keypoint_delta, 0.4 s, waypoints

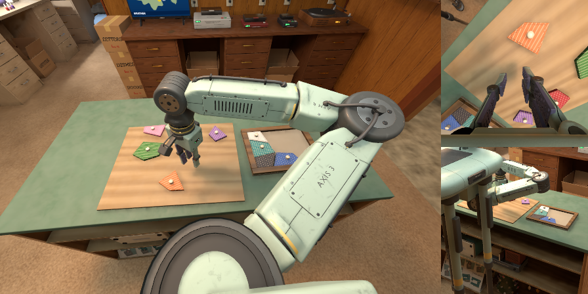R -96 452 315, 1 100 0, -83 0 56, 30. Base. Head -5 51. Camera 542, 0 78 63, 100 0 0

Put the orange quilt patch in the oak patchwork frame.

R431509453497500500496500498 E500500
